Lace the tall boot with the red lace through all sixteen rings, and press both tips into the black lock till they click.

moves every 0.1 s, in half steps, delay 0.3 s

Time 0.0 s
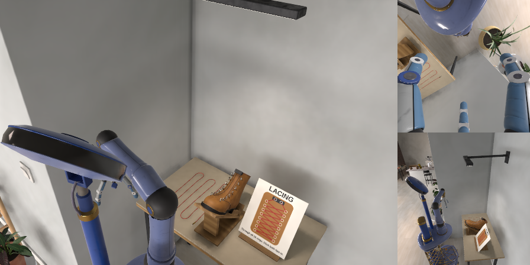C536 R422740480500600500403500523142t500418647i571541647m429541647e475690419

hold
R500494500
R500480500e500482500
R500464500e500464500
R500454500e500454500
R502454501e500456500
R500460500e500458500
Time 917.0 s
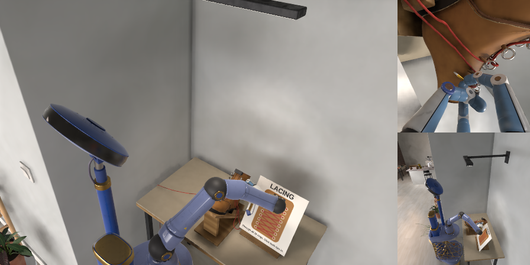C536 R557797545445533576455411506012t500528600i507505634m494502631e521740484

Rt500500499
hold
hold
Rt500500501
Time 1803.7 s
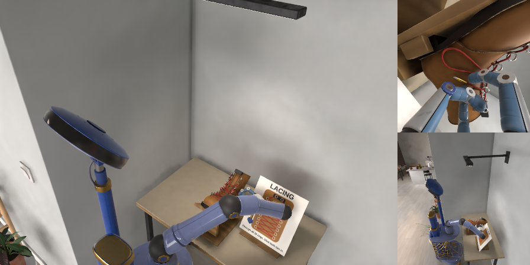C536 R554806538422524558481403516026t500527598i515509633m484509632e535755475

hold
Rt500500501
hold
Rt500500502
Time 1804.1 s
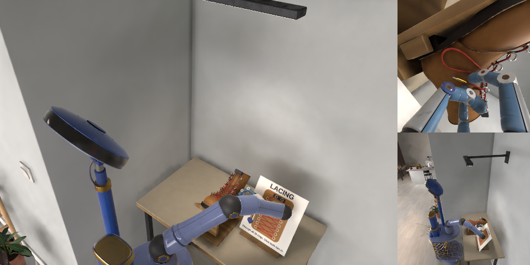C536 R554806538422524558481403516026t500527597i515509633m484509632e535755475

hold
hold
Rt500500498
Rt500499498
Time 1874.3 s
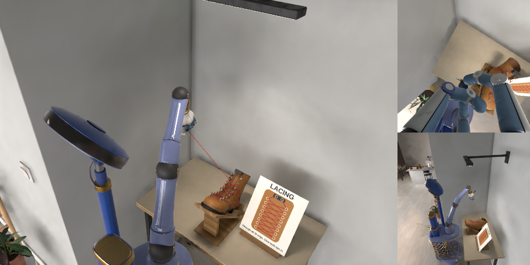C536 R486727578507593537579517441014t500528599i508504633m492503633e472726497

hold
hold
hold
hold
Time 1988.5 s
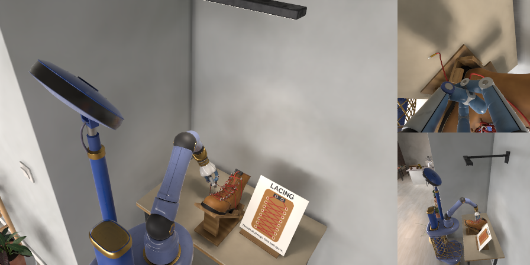C536 R529815568543588481581453465016t500528597i488491620m494503632e489709518

hold
hold
hold
Rt500500502
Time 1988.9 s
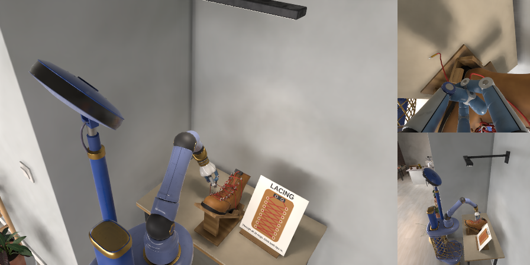C536 R529815568543588481581453465016t500527596i488491620m494504632e489709518

hold
Rt500500503
Rt500500503
hold
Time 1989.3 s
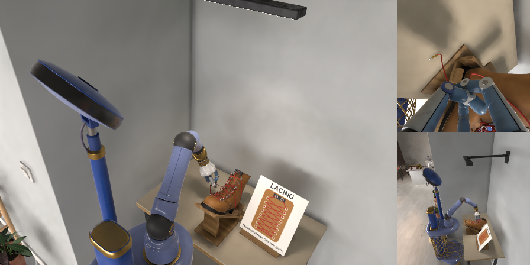C536 R529815568543588481581453465016t500527597i488491619m494503632e489709518

Rt500499500
hold
hold
hold
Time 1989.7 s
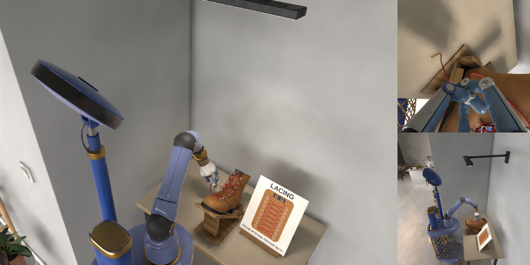C536 R529815568543588481581453465016t500528597i488491620m494504632e489709518

hold
Rt500500502
hold
Rt500500503
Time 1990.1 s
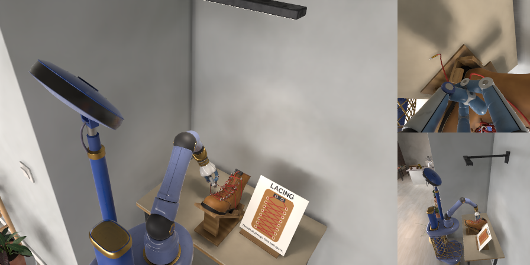C536 R529815568543588481581453465016t500527596i488491619m494503632e489709518

Rt500500503
hold
Rt500499500
hold
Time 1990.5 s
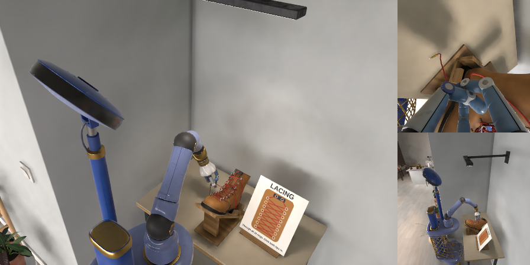C536 R529815568543588481581453465016t500528597i488491620m494503632e489709518

hold
hold
hold
Rt500500502
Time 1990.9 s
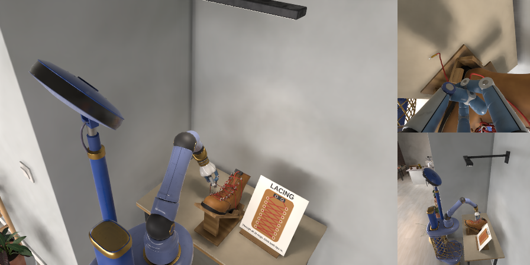C536 R529815568543588481581453465016t500527596i488491619m495504632e489709518

hold
Rt500500503
Rt500500503
hold
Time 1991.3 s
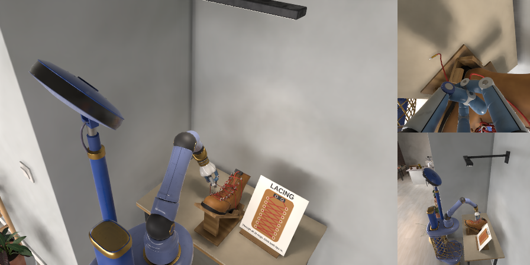C536 R529815568543588481581453465017t500528597i488491619m494503632e489709518

Rt500499500
hold
hold
hold
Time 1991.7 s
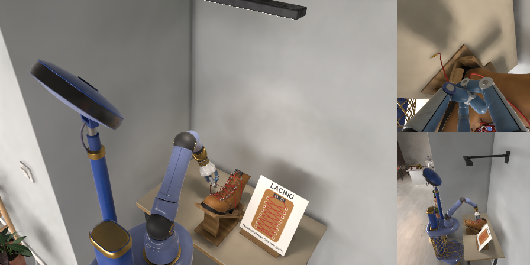C536 R529815568543588481581453465017t500528597i488491620m495504632e489709518

hold
Rt500500502
hold
Rt500500503
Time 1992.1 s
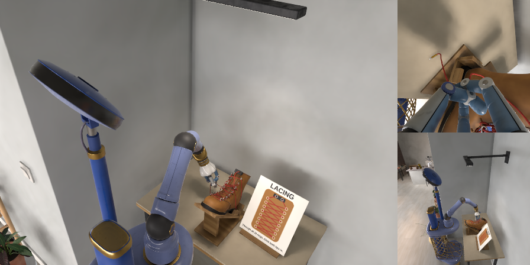C536 R529815568543588481581453465016t500527596i488491619m494503632e489709518

Rt500500503
hold
Rt500499500
hold
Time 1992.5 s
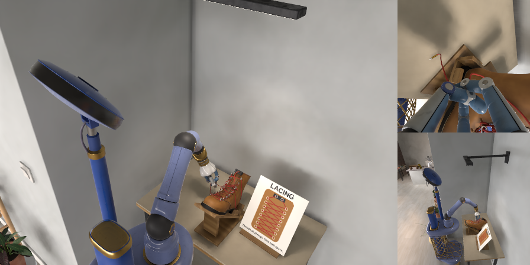C536 R529815568543588481581453465017t500528597i488491620m495503632e489709518

hold
Rt500499501
hold
Rt500500502
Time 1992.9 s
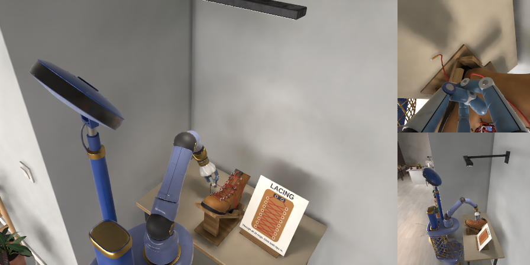C536 R529815568543588481581453465016t500528596i488491619m495504632e489709518

hold
Rt500500503
Rt500500503
R498496499
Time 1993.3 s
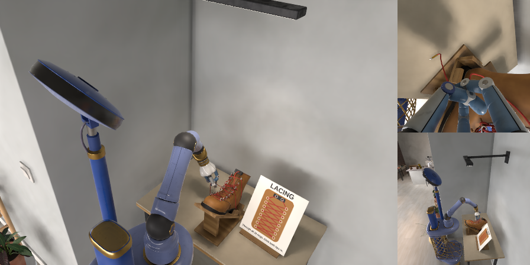C536 R529815568543588481581453465017t500528597i488491619m494503632e489709518

R495488502t500499500
R492478503
R490472502
R490470502t500499501
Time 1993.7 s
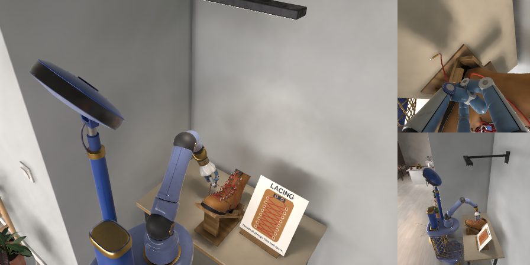C536 R528814568543588481581453465017t500528597i488491620m495504632e489708518

R488472503
R484476506t500500502
R477478512t500500503
R472482514
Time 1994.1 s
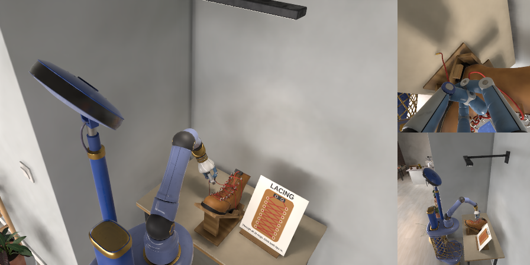C536 R526808568543588481581453465016t500527596i488491619m495503632e488705516

R467486516t500500503
R467490516e479500508
R467492516t500499500
R466492518
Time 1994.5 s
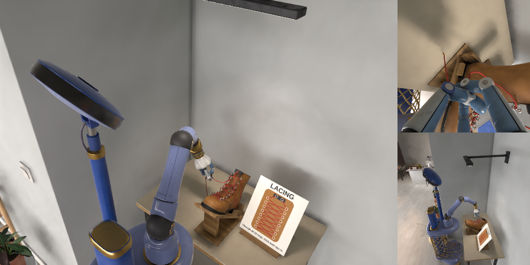C536 R520804571543588481581453465017t500528597i488491619m495503632e485705516

R466492518
R467492516t500499501
R472494514t500499502
R477496512
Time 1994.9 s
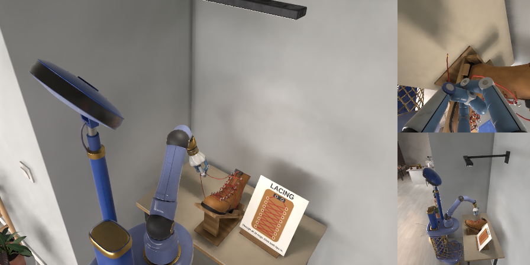C536 R513802575543588481581453465016t500528596i488491619m495503632e482705518

R482500510t500500503
R485500509
R486502507t500500503
R489502506
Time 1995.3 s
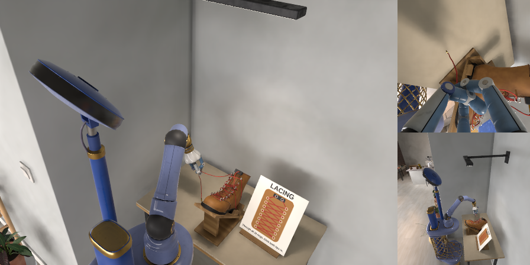C536 R507802578543588481581453465017t500527597i488491619m495503632e480706519

R494500504t500499500
hold
hold
R500500500
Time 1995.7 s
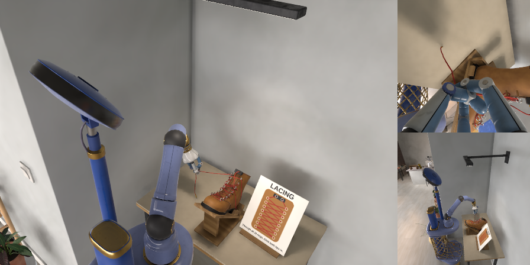C536 R505802579543588481581453465017t500528597i488491620m495503632e479707520

hold
Rt500500502
Rt500500503
hold
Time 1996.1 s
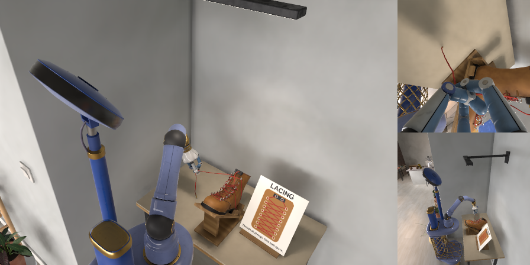C536 R505802579543588481581453465016t500527596i488491619m495503632e479707520

Rt500500503
hold
R503498497t500499500
R510496493
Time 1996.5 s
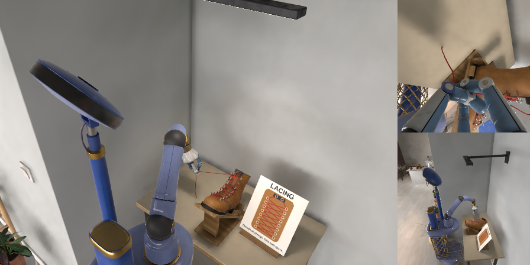C536 R505802579543588481581453465017t500528597i488491620m495503632e479707520

R515494491
R517494492t500499501
R518496490t500499502
R518498490
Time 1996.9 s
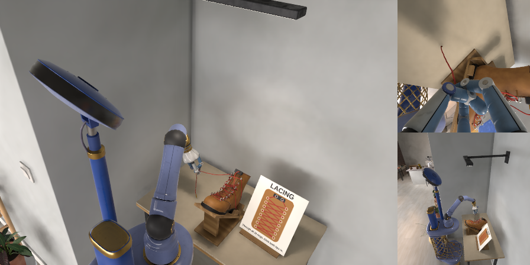C536 R507801578543588481581453465016t500528596i488491619m495503632e480706519

R518498490t500500503
R515500491
R516502490t500500503
R518502490
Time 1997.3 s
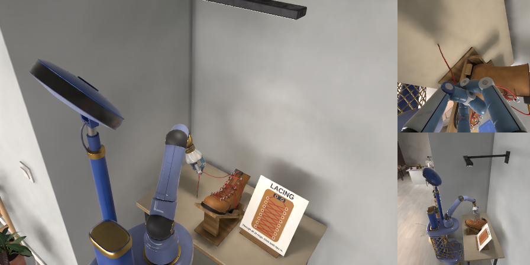C536 R511801576543588481581453465016t500527597i488491619m495503632e481705518

R518504490t500499501
R518504490t500499500
R518504490
R515506491t500499501
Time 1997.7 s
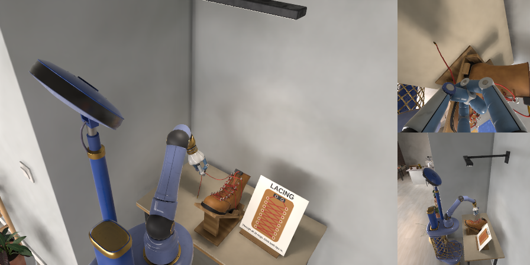C536 R514801574543588481581453465017t500528597i488491620m495503632e483704516

R515508491
R515508491t500500502
R515510491t500500503
R514512493
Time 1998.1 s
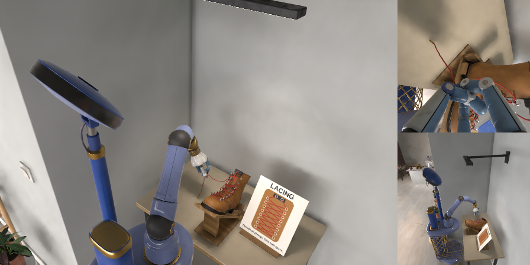C536 R518803572543588481581453465016t500527596i488491619m495503632e484704516

R512512492t500500503
R512512492
R514512493t500499501
R514514493t500498500
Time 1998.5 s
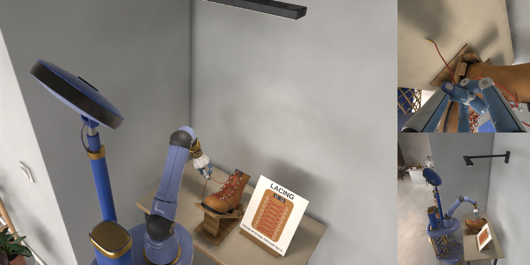C536 R521805570543588481581453465017t500528597i488491619m495503632e485705516

R511514494
R510514493t500499501
R510514493
R509516495t500500502e497504503
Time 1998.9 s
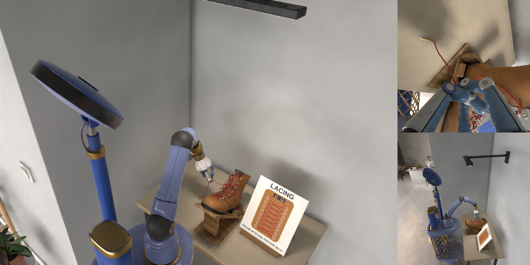C536 R524809569543588481581453465016t500527596i488491619m495503632e487705516

R508516497t500500503
R508516497
R509516495t500500503
R508518497
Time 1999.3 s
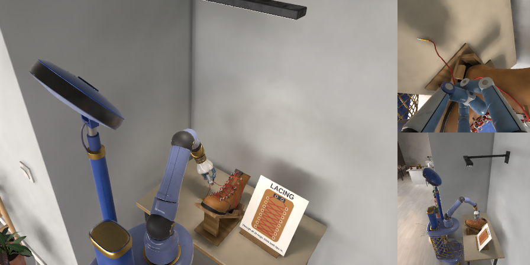C536 R525812568543588481581453465016t500528597i488491619m495503632e487707517

R505514498t500499500
hold
hold
hold
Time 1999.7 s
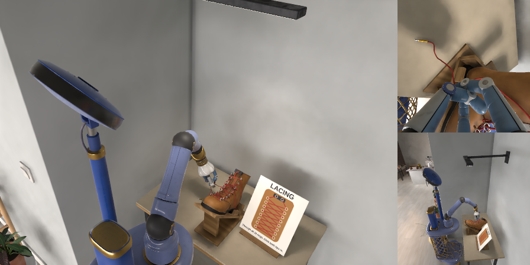C536 R527815567543588481581453465017t500528597i488491620m495503632e488708518

Rt500499502
Ri500502503m503498500
Rt500500503i504504507m493504505
hold
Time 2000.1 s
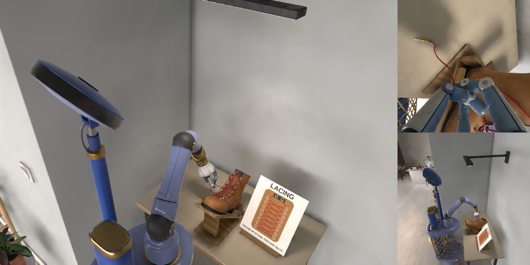C536 R527815567543588481581453465016t500527596i488491619m495503632e488708518

Rt500501503i505505507m493504505
Rt500500501i505504506m493504504
Rt500499498i506504506m493504504
Rt500499499i506504506m492504504
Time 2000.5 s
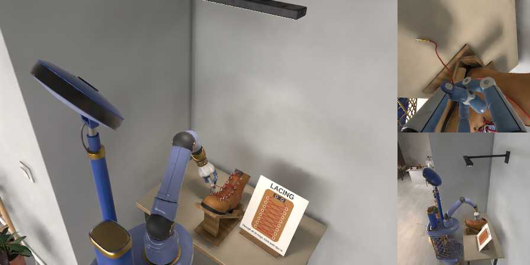C536 R527815567543588481581453465018t500528600i492495627m488507637e488708518

Rt500499499i506504506m492504504
Rt500500499i507504505m492504503
Rt500500499i507504505m492504502
Rt500501500i507504505m492505502
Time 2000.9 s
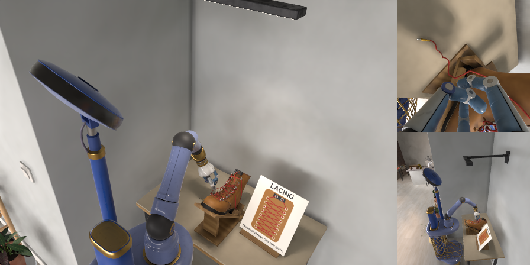C536 R527815567543588481581453465018t500527598i499500634m480512642e488708518

Rt500500501i507504505m492505502
Rt500500502i507504505m492505502
Rt500500502i508504504m492505501
Rt500501502i508504504m492505501
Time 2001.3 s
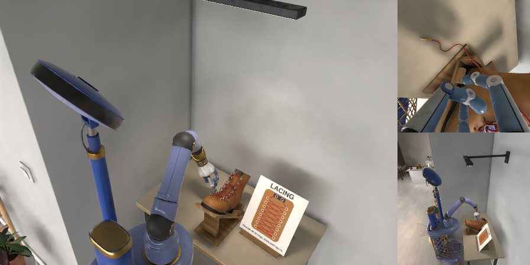C536 R527815567543588481581453465029t500527598i506504639m472516644e488708518

Rt500501502i508504503m492505501
Rt500501503i507504503m492505501
Ri507504502m491505500
Ri507504502m491505500
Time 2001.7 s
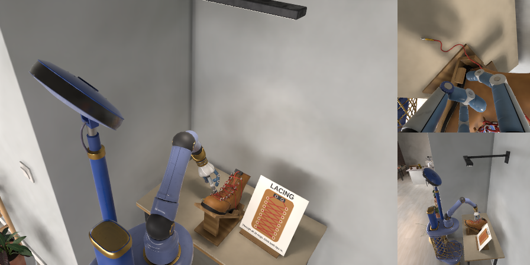C536 R527815567543588481581453465043t500528600i515508643m463522646e488708518

Ri506504501m491505500
Ri506504501m492504500
Ri506503501m494503500
Ri506503501m495503500
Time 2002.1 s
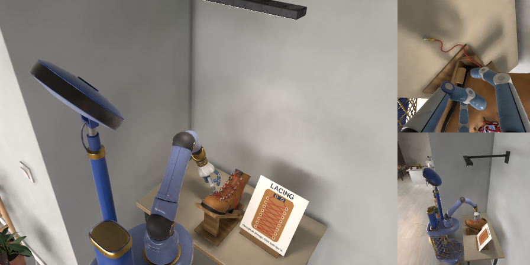C536 R527815567543588481581453465057t500528603i522513646m452528646e488708518

Ri505503500m496502500
Rm496502500
Rm497502500
Rm497502500
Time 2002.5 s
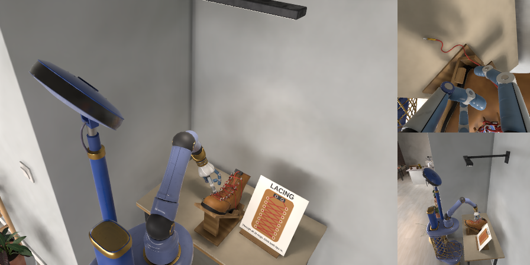C536 R527815567543588481581453465068t500529603i529517647m445532646e488708518

hold
Rt500500499
hold
hold
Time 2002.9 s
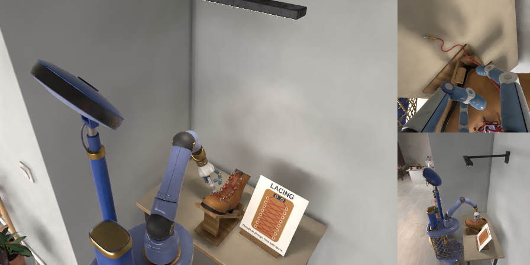C536 R527815567543588481581453465071t500528603i531518646m442533646e488708518

hold
hold
hold
hold
hold
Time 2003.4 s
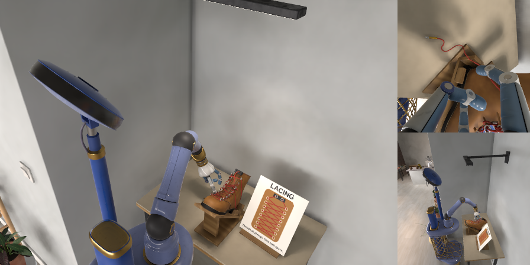C536 R527815567543588481581453465071t500528602i531518646m442533646e488708518

hold
hold
hold
hold
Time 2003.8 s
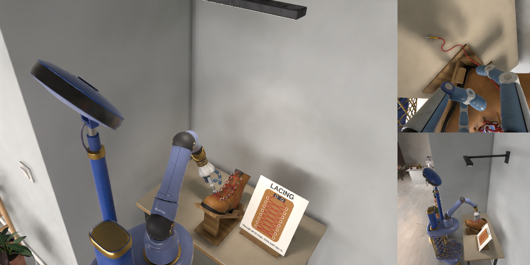C536 R527815567543588481581453465071t500528602i531518646m442533646e488708518

hold
hold
hold
hold
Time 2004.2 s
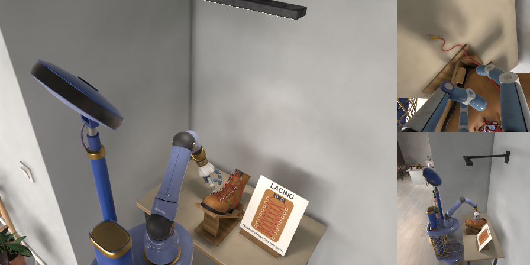C536 R527815567543588481581453465071t500528602i531518646m442533646e488708518

hold
hold
hold
hold
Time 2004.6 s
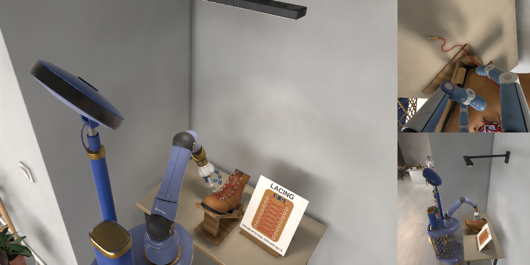C536 R527815567543588481581453465071t500528602i531518646m442533646e488708518

hold
hold
hold
hold
hold
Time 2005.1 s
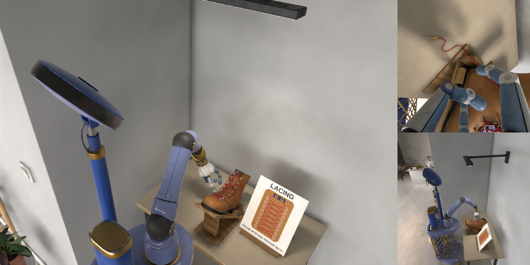C536 R527815567543588481581453465071t500528602i531518646m442533646e488708518

hold
R492518507504492511500t500485517i504502496m504498500
R486538518506484520500t500458531i499499489m509495500
R483552523506480527500i496498487m511494500
R480556524507478529500i493496490m511494500
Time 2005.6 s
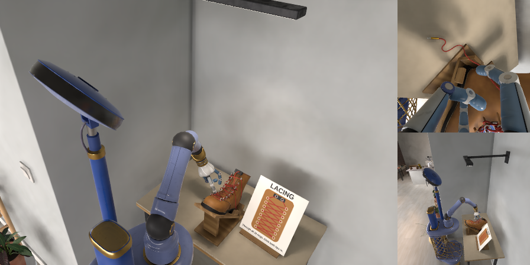C536 R526817568541590483583455466069t500526605i531518646m443533646e489708518

R481554522507476529500i492495495m511494500
R483552519507478529500i492495499m511494499
R487548514506482525500i489494500m510494495
R493544510506484520500i490494500m510494491e553532493
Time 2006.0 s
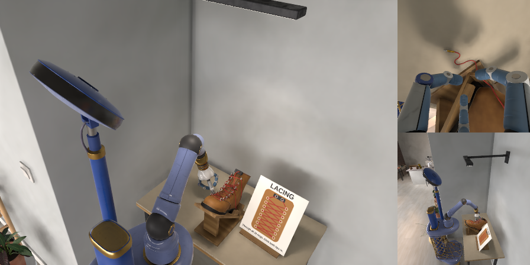C536 R521830574523597492595476481044t500487633i524514633m457525646e498714519

R495540506506486520500i495497500m511493488
R497540503504486520500i496497500m510494491
R497538503505488518500i498499500m510494495
R497532503504490515500m509495498
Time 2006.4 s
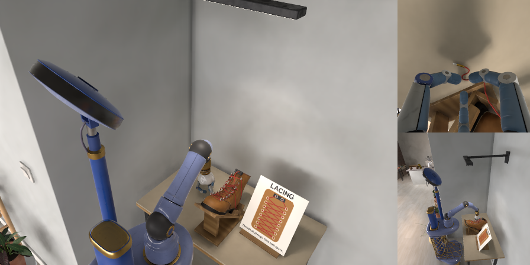C536 R520838576510599497599490491028t500486633i514508633m469518638e508721518

R497520501502492510500m509495499
Rm511494500
R500500500502500501500t500501499i496498498m502499498
Rt500499500i499500500m501499500
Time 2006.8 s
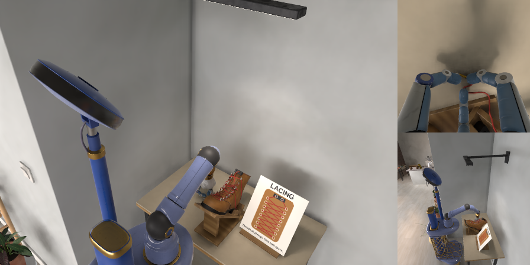C536 R519845576500600499600500498018t500486633i513507633m480512633e515727517

Rt500499500m503498500
Rt500501499i498499499m505497499
Rt500501500i501500500m503498500
Rt500500501m502499500
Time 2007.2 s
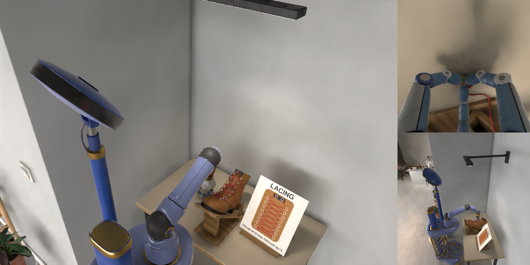C536 R519845576500600500600500499014t500486633i511507633m485509633e515727517

Rt500499501
hold
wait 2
Rt500504502
Rt500504503
